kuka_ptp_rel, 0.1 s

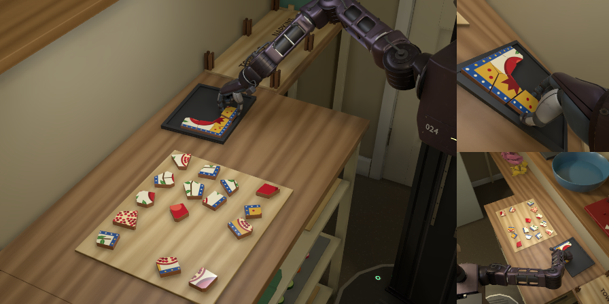R joints 61 115 -98 102 48 -40 87, 217 -628 32, 0 0 -100, 36 -93 0, 23, tips 13 14 105, 13 63 106, 5 38 53, -8 36 47, -18 35 43. Torso joints 653. Base. Camera 1419 526 1138, -57 -55 -60, -70 72 1

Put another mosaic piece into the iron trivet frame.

PTP_REL {A1 0.03, A2 -0.12, A3 -0.03, A4 0.08, A5 -0.17, A6 -0.13, A7 0.23}
GRIP(8.2)
